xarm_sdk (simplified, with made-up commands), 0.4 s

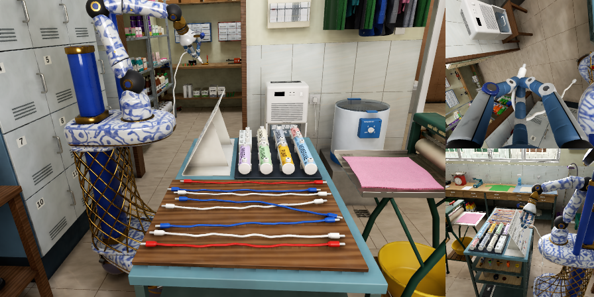R 327 242 1219, 27 57 -78, -70 -44 -56, 0, tips 0 -8 148, 5 3 147, -8 6 148. Base. Camera 598 -1385 1345, -9 92 -37, 100 8 -4
arm.set_servo_cartesian([327.4, 241.6, 1219.3, -144.2, 16.5, -46.4])
arm.set_gripper_position(0)
arm.move_thumb(0.0, -7.8, 147.7)
arm.move_index(4.9, 3.2, 146.9)
arm.move_middle(-7.7, 6.5, 148.4)
base.move(0.0, 0.0, 0.0)

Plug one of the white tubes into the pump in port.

arm.set_servo_cartesian([327.4, 241.1, 1219.5, -144.2, 16.6, -46.5])
arm.move_thumb(0.0, 0.0, 143.5)
arm.move_index(-2.7, -1.5, 142.1)
arm.move_middle(2.9, -1.7, 142.1)
base.move(0.0, 16.8, 0.0)
